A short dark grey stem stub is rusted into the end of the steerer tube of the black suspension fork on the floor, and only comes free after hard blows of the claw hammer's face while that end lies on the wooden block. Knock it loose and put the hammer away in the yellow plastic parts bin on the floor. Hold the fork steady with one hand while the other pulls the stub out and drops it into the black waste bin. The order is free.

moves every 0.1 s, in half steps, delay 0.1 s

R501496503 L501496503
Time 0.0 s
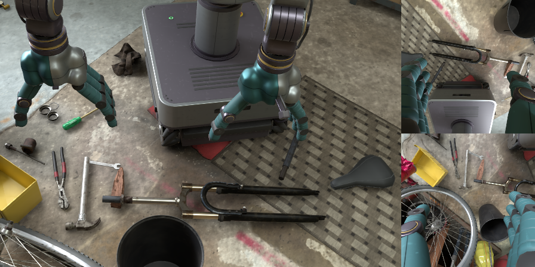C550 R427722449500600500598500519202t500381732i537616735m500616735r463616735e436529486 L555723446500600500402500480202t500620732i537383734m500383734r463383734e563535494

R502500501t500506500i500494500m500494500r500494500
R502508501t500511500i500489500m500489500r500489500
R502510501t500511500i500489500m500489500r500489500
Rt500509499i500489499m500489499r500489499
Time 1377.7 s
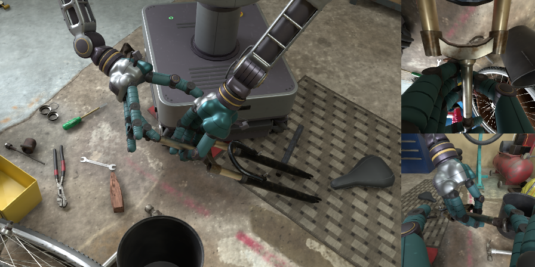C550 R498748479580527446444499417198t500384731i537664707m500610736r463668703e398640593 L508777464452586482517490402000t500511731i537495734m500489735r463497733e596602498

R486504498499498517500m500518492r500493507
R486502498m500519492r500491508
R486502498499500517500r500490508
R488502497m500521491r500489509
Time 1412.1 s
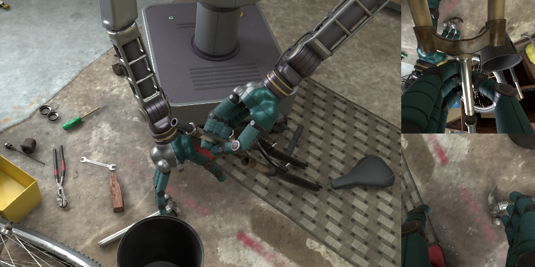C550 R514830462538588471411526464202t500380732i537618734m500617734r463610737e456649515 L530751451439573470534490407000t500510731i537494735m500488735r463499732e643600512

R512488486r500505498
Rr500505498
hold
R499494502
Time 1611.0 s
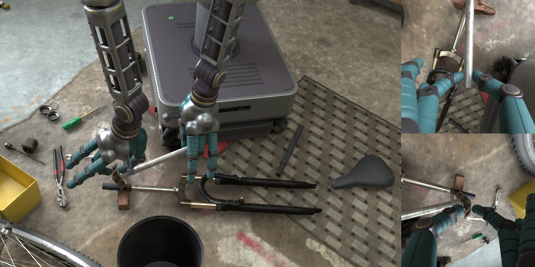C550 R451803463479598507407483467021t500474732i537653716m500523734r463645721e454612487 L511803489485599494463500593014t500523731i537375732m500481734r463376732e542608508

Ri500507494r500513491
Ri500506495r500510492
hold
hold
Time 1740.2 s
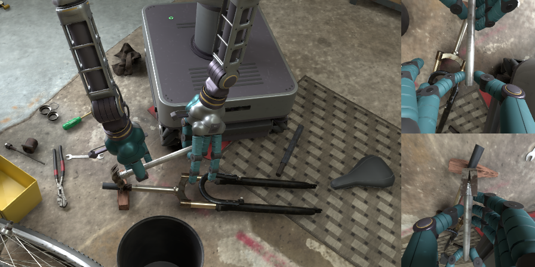C550 R470814472522597510463499593015t500476731i537521734m500520734r463518734e431629509 L513803488476597491463500593015t500527731i537376732m500483734r463377733e546609507

Rt500499500i500502500m500502500r500502500
Rt500498500i500502500m500502500r500502500
Rt500497500i500504500m500504500r500504500
Rm500503500
Ri500501500r500502500
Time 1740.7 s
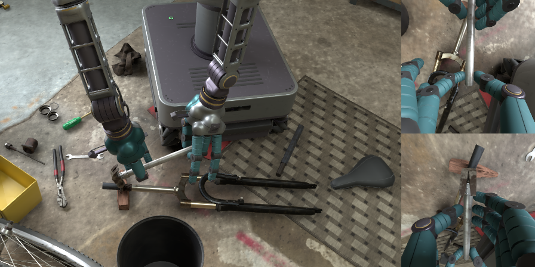C550 R470813472522597510463499593023t500472732i537525734m500523735r463522734e431629509 L513804488476597491463500593015t500527731i537376732m500483734r463377733e546609507

Ri500501500m500503500r500503500
Rr500503500
Rr500503500
R502494501t500502500i500498500m500497500r500498500
Rt500504500i500495500m500495500r500495500
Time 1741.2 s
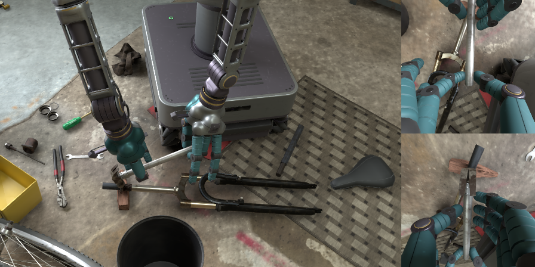C550 R470813472522597510463499593027t500471732i537526734m500527735r463526734e431629509 L513804488476597491463500593015t500527731i537376732m500483734r463377733e546609507

R500494500m500495500
Rt500504500i500495500m500495500r500495500
Rt500499500i500499500m500495500r500495500
Rm500494500r500495500
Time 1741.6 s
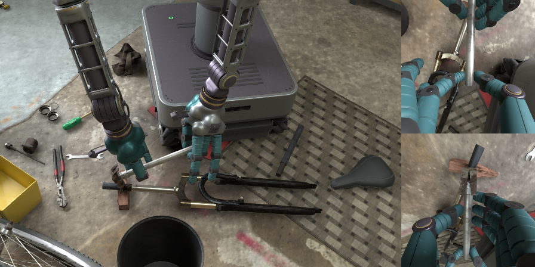C550 R470813472522597510463499593019t500474732i537522735m500522735r463521734e431628509 L513804488476597491463500593015t500527731i537376732m500483734r463377733e546609507

Rt500501500i500499500m500499500r500500499
Rt500509498i500496499m500497499r500498499
Rt500517494i500492497m500494497r500495498
Rt500521492i500489496m500490496r500491497
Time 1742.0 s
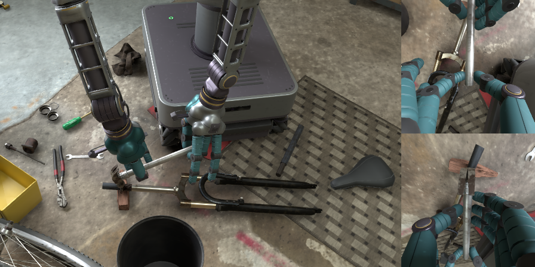C550 R470813472522597510463499593018t500474732i537522735m500520735r463519734e431628509 L513804488476597491463500593015t500527731i537376732m500483734r463377733e546609507

Rt500519492
Ri500489496m500489495r500490496
Rm500489496
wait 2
R500488500498500506500
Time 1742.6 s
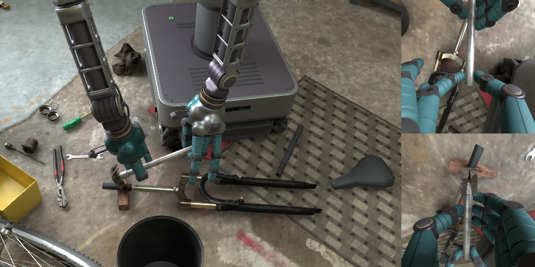C550 R470813472522597510463499593015t500476731i537521734m500519735r463518734e431629509 L513804488476597491463500593015t500527731i537376732m500483734r463377733e546609507

R500480500496500509500
R501470498494500515500 Lt500493498m500513495r500499499
R500462500492500519500 Lt500494498m500511496
R504458502494498519500 Lm500512496
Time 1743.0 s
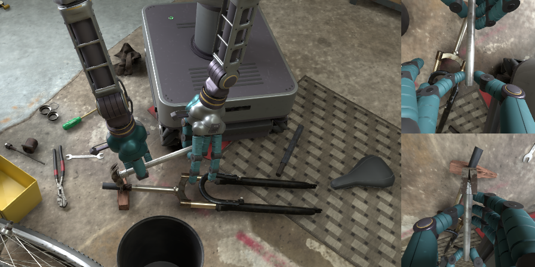C550 R470811472517598507463500593015t500476731i537521735m500520735r463518734e434622502 L513803488476597491463500593015t500527731i537376732m500483734r463377733e546609507

R506466507497498518500 L502496501t500493498
R504472506498498516500
R504470506500500515500 Lt500492497i500499500m500513495
R506470511500498515500 Lt500490496m500515493
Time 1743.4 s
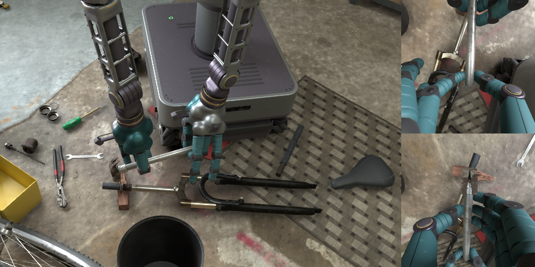C550 R470806472507600501463501593015t500476731i537521735m500519735r463518734e456609485 L513803488476597491464500593015t500527731i537376732m500484734r463376732e546609507

R504472510500498515500 L499496502t500488495m500518492
R501470503498498516500e658492483 Lt500486495m500521491
R499464497496498520500e668494495 L498496499t500484494m500523490
R504462500495498522500e661498508 Lt500483494m500525489
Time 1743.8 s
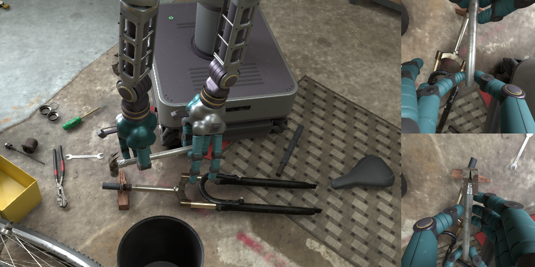C550 R470801472499600499464500593015t500476731i537521735m500519735r463518734e485604478 L513803488476597491463500593014t500527731i537375732m500485733r463376732e546609507

R503470503495498517500
R499480502497498512500 Lm500524489
hold
hold
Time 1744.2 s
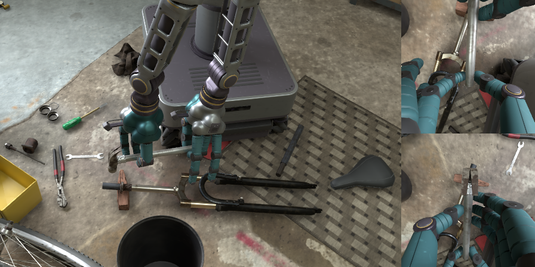C550 R471796472490599496463500593015t500476731i537521735m500519735r463518734e510603480 L513803488476597491463500593013t500526731i537375732m500485733r463376732e546609507

R499492502
Ri500488496r500492497
hold
R499492502500500500500
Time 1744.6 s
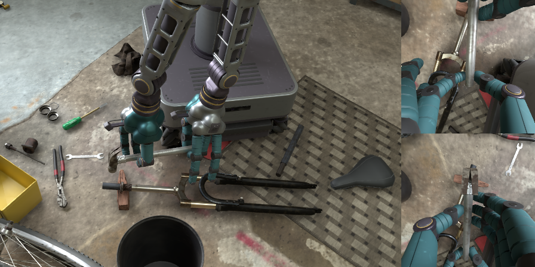C550 R471796472488599496463499593015t500476731i537521735m500519735r463518734e511603480 L513803488476597491463500593013t500526731i537375732m500485733r463376732e546609507

hold
hold
hold
R499496502t500512495i500492497m500493497r500494498
Rt500503499i500498499m500498499r500499499
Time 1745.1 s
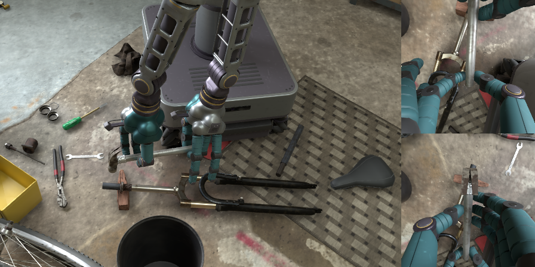C550 R471796472489599496464499593015t500476731i537521735m500519735r463518734e511603480 L513803488476597491463500593013t500526731i537375732m500485733r463376732e546609507

Rt500499500i500501500m500501500r500501500
Rt500499500i500502500m500502500r500502500 L504498502
Rt500499500i500502500m500502500r500502500
Rt500497500i500504500m500505500r500505500
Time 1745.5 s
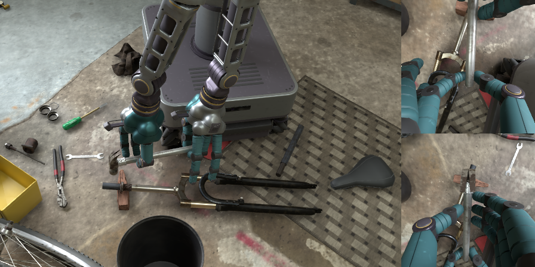C550 R470796472488599496463499593019t500474732i537522735m500521735r463520734e511603480 L513803488476597491463500593013t500526731i537375732m500485733r463376732e546609507

Rt500492500i500508500m500510500r500510500 Li500501500m500523490
Rt500493500 Lt500489496i500502501m500516494r500502501
Lt500494498i500503501m500509497r500503501
Li500501500r500502501
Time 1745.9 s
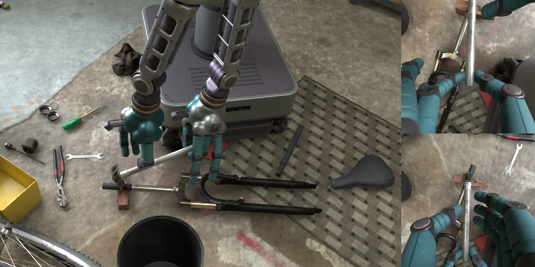C550 R471796472488599496463499593032t500469732i537529735m500529735r463528734e511603480 L513804488476597491463500593013t500526731i537376732m500485733r463376732e546609507

Lr500499500
Rr500501501 Li500499499
hold
Rr500501500 L499496502
hold
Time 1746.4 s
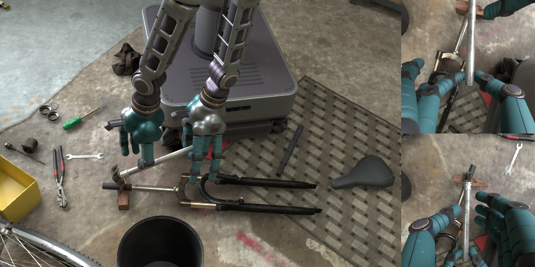C550 R471796472489599496463499593036t500467732i537531735m500531735r463531735e511603480 L513804488476597491463500593014t500526731i537377732m500484734r463376732e546609507

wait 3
R499498502499500502500
hold
hold
R502496501
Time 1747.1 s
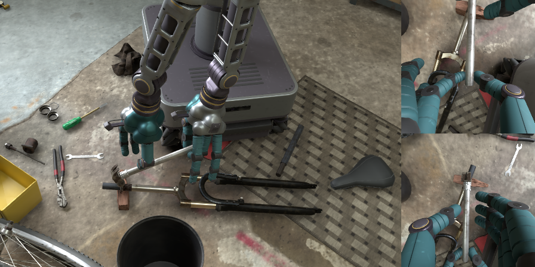C550 R471797472488599496463499593036t500467732i537531735m500531735r463531734e512603480 L513804488476597491463500593014t500526731i537377732m500484734r463376732e546609507

hold
Rt500501500i500499500m500499500r500499500
R501504503502500496500
R499514502504500491500
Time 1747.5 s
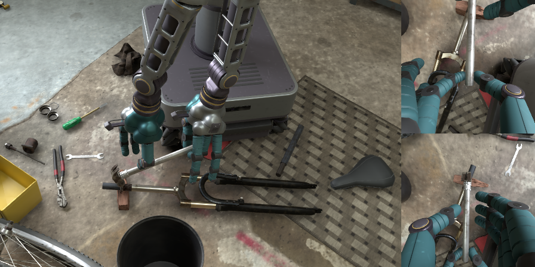C550 R471797472488599496463499593036t500467732i537530735m500531735r463531734e512603480 L513804488476597491463500593014t500526731i537377732m500484734r463376732e546609507

R498518504505500487500
R499516502505500487500
R500510500503500488500
R501512503503500488500
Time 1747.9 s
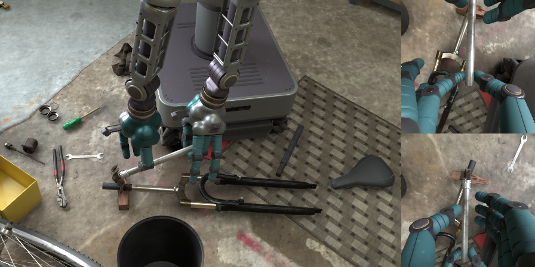C550 R471801473495600500463498593034t500468732i537530735m500530735r463530734e495604478 L513804488476597491463500593014t500526731i537377732m500484734r463376732e546609507

R509516510503500486500
R505514504503502486500
R499508493501502487500e313528551
R494508489501500487500e316540569
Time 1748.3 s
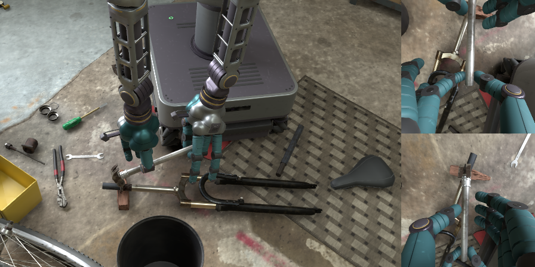C550 R472805474501600503463497593034t500468732i537530735m500530735r463530734e471606480 L513804488476597491463500593014t500526731i537377732m500484734r463376732e546609507

R494510493502500484500e328554587
R494514498502502484500e366562590
R494514498501502483500e401560583
R500518500502502484500e428564581
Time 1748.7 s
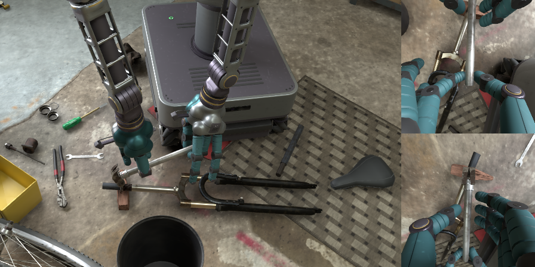C550 R470808472509599507462497592034t500468732i537530735m500530735r463530734e442614493 L513804488476597491463500593014t500527731i537377732m500484734r463376732e546609507

R502522501503502482500e448570580
R499520502503502482500
R498514504501502487500
R501506503499502493500
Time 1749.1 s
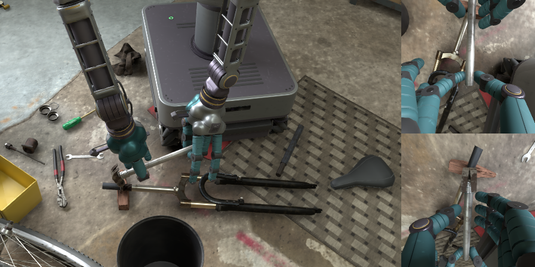C550 R470812472520597511462497592034t500468732i537530735m500530735r463530734e431627508 L513804488476597491463500593014t500527731i537377732m500484734r463376732e546609507

hold
hold
hold
Rt500504500i500495500m500495500r500497500
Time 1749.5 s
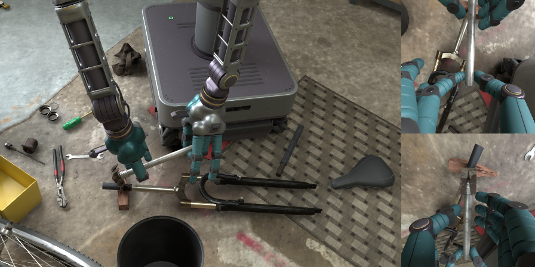C550 R470813472521597510463499593034t500468732i537530735m500530735r463530734e429630511 L513804488476597491463500593014t500527731i537377732m500484734r463376732e546609507

Rt500505500i500494500m500494500r500496500
Rt500505500m500494499r500496500
Rt500505500i500494499m500494499r500496500
Rt500505500i500494500m500494500r500496500
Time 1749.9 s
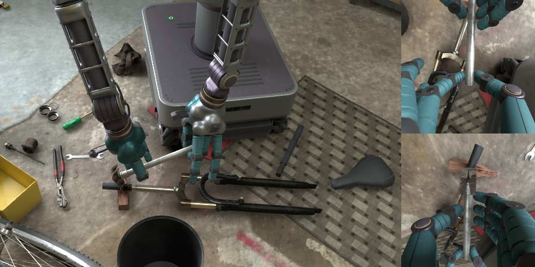C550 R470813472522597510463499593024t500472732i537524735m500525735r463526734e429629511 L513804488476597491463500593014t500527731i537377732m500484734r463376732e546609507

Rt500505500r500496500
Rt500499500i500500499m500495500r500496500
Ri500501499m500500499r500496500
Rt500499499m500500499r500496500
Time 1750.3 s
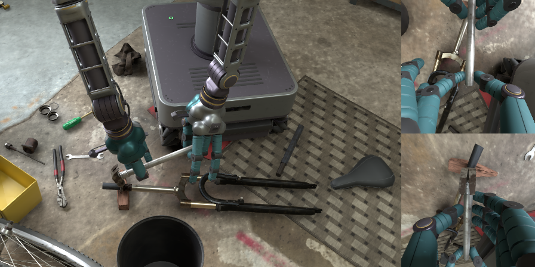C550 R470813472521597510463499593018t500474732i537522735m500520735r463522734e429629511 L513804488476597491463500593014t500526731i537377732m500484734r463376732e546609507

Rr500496500
Rt500501500r500495500
Rt500504498i500498499m500498499r500499499
Rt500512496i500494498m500494498r500496498
Rt500518493i500491497m500491497r500492496
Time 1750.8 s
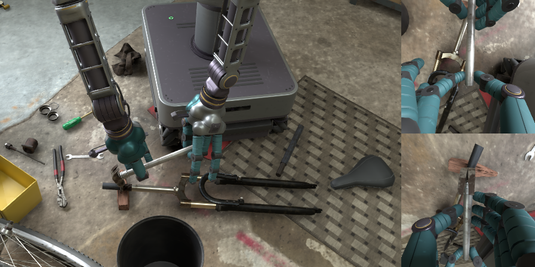C550 R470813472521597510463499593019t500473732i537523734m500521734r463518735e429629511 L513804488476597491463500593014t500526731i537377732m500484734r463376732e546609507

Rt500518493i500491497m500491497r500491496
Ri500491497m500491497r500491497
Rr500491497
hold
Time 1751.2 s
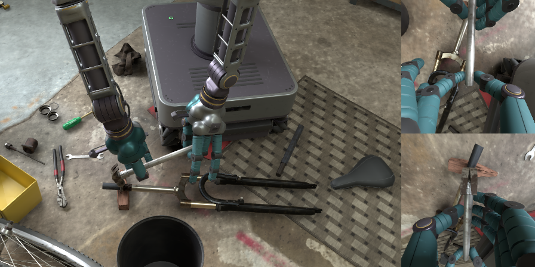C550 R470813472521597510463499593015t500476731i537522734m500520734r463518734e430630511 L513803488476597491463500593014t500526731i537377732m500484734r463376732e546609507

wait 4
R501492498
hold
hold
hold
Lt500495499i500499500m500507498
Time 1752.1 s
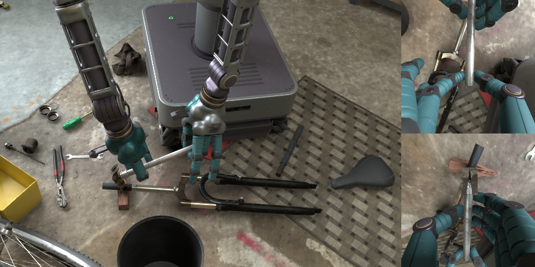C550 R471813472522597510463499593015t500476731i537521734m500520734r463518734e430630511 L513803488476597491463500593014t500526731i537377732m500484734r463376732e546609507

Lt500499500i500499500m500502500
Lt500501500i500501500m500499500
Lt500502500i500501500m500499500
Lt500502500m500498500
Lt500503500m500497500
Lt500503500i500497499m500496500r500497499
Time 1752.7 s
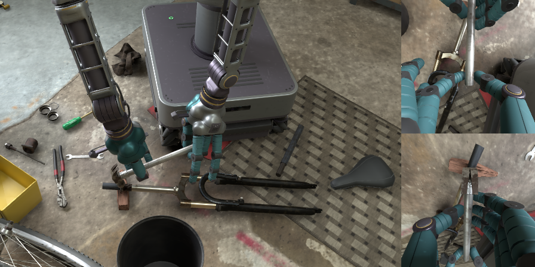C550 R471813472522597510463499593015t500476731i537521734m500520734r463518734e430630511 L513803488476597491463500593017t500528731i537377732m500482734r463376732e546609507

Lt500502500i500482491m500492500r500480490
Lt500500501i500478488m500493500r500475486
Lt500499500i500473484r500471481
Li500481487m500497500
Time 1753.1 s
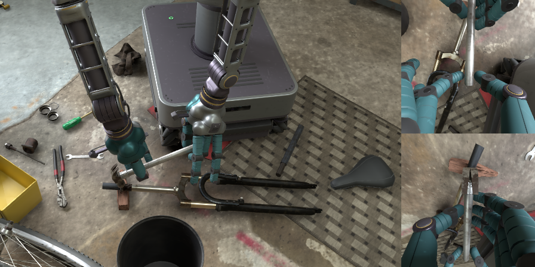C550 R471813472522597510463499593015t500476731i537522734m500520734r463518734e429630511 L513803488476597491463500593027t500530732i537363726m500476734r463360725e546609507

R499494502498500499500 L500494500i500486490r500485488
R499494502496502498500 L500492500t500496500i500487490m500504500r500491492
Rt500515494i500490496m500490496r500490496 Lt500496500r500494495
Lt500496500
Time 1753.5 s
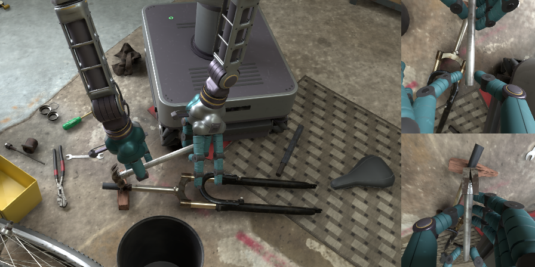C550 R470813472522597509463500593015t500477731i537522734m500520734r463518734e429630512 L513803488476597491463500593027t500529732i537342711m500473734r463339709e546608507

L499496502t500496500m500504500
Lt500496500m500504500
Lt500496500m500504500
Lt500501500m500504500
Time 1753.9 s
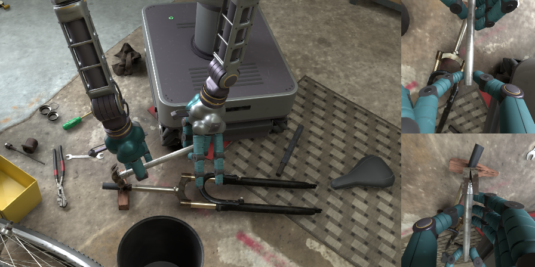C550 R470813472523597508464500593015t500476731i537521734m500520734r463518734e428630512 L513803488476597491463500593017t500525732i537336707m500479734r463336707e546608507

Lt500496499i500501501m500506498r500501501
Lt500489496i500508507m500516493r500508507
Lt500481492i500510508m500525488r500510508
Lt500481492i500510508m500526488r500510508
Li500510508m500526488r500510508
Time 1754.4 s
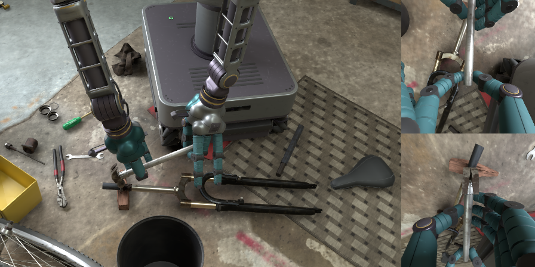C550 R470813472523597508464500593015t500477731i537521734m500519734r463517734e428629512 L513803488476597491463500593008t500521731i537344713m500484733r463344713e546608507

Lt500488496i500510507m500516493r500510507
Rt500514495r500494498 Lt500494498i500511507m500508497r500511507
Lt500508504i500485488m500492506r500485488
Lm500495505
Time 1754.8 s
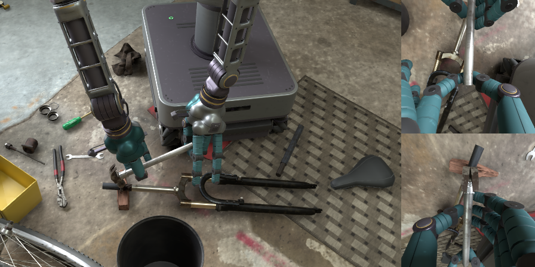C550 R470813472522597508464500593013t500477730i537521733m500518733r463516733e428629512 L513803488476597491463500593000t500515729i537356722m500493730r463356722e546608507

Lt500501501i500485488m500498501r500485488
Lt500493497i500503502m500509495r500501501
Lt500486494i500510508m500518490r500509508
Lt500486494i500510508m500517491r500510508
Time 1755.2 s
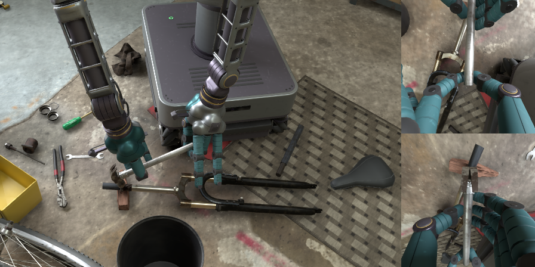C550 R470813472522597508464500593013t500477730i537521733m500518733r463516733e428629512 L513803488476597491463500593000t500517730i537341711m500491731r463342713e546608507

Lt500491497i500510508m500510496r500511508
Li500510507m500510496r500510507
R502496501 Lt500510502i500487489m500485504r500489491
Lt500515502m500480504
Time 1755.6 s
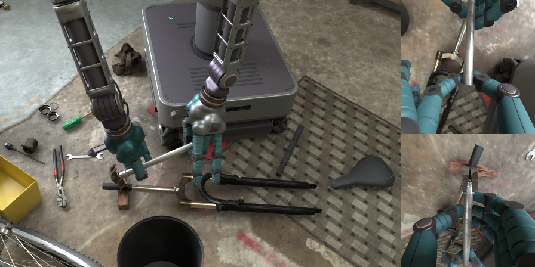C550 R470813472522597508464500593013t500477731i537521733m500518733r463516733e428629512 L513803488476597491463500593000t500515730i537353720m500493731r463354721e546608507

Lt500516502m500480504r500486488
Lr500492493
Lm500495500
hold
